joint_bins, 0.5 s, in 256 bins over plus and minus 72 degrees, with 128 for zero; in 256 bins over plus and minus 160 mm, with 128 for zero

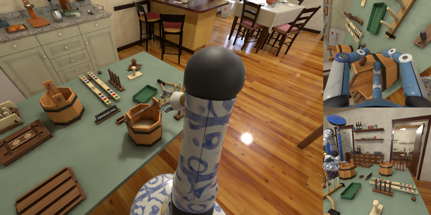R joints 27 14 -16 131 90 43 50, 498 -170 182, 75 20 -64, -62 -14 -77, 34, tips 0 -30 147, 19 11 147, -20 11 147. Torso joints 505. Base. Camera 11 113 731, 61 -33 -72, -47 -88 0

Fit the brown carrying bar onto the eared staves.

132 100 120 133 93 135 156 185 128 105 127 148 139 127 108 139 127 128 128 128 128
